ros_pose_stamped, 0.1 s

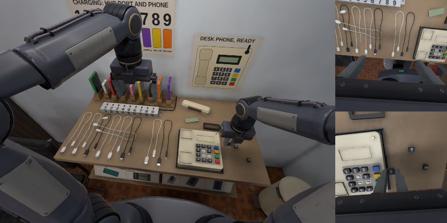R 396 -212 947, 1 0 -100, -2 -100 0, 17. L 417 156 1167, 0 0 -100, 0 -100 0, 110. Base. Camera 50 9 1511, 66 8 -75, 12 -99 0
right_pose: {position: {x: 0.3963, y: -0.2115, z: 0.9468}, orientation: {x: -1.000, y: 0.010, z: -0.004, w: 0.000}}
right_gripper: {position: 0.0168}
left_pose: {position: {x: 0.4174, y: 0.1563, z: 1.1671}, orientation: {x: -1.000, y: 0.000, z: 0.001, w: 0.000}}
left_gripper: {position: 0.1100}
base: {forward: 0.0000, left: 0.0000, turn_left: 0.000}

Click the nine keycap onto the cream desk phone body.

right_pose: {position: {x: 0.3673, y: -0.1657, z: 0.9409}, orientation: {x: -1.000, y: 0.006, z: 0.001, w: 0.000}}
right_gripper: {position: 0.0000}
left_pose: {position: {x: 0.4173, y: 0.1563, z: 1.1671}, orientation: {x: -1.000, y: 0.000, z: 0.000, w: 0.000}}
base: {forward: 0.0001, left: 0.0002, turn_left: 0.000}
